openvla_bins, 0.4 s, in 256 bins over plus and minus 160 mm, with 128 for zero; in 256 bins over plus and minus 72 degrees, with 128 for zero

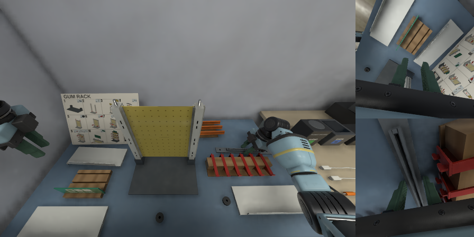R 380 174 670, -30 69 66, -5 68 -73, 34. L -411 89 355, 1 71 70, -39 -64 66, 28. Base. Head 0 43. Camera 611, 0 -73 -69

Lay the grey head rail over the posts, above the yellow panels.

128 128 129 128 128 128 0 128 128 128 128 128 128 64 128 128 128 128 128
